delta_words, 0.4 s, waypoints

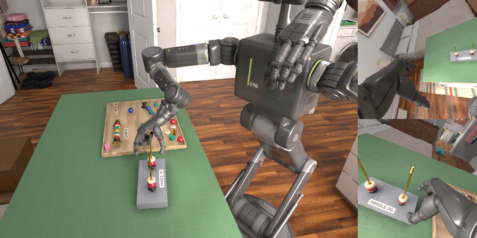R -107 570 739, 1 95 -31, -100 0 -6, 49, tips 18 5 123, 14 94 125, 7 43 74, -10 40 66, -21 39 59. L 233 204 539, 0 100 0, 77 0 64, 96, tips 15 12 123, 21 -106 124, 4 -106 125, -13 -107 122, -28 -104 102. Base. Camera 643, 0 51 86, 100 0 0

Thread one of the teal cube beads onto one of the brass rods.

R right 0 open 23t497483500i501512499m500500500r500500500l500500500 L right 0 B500500500
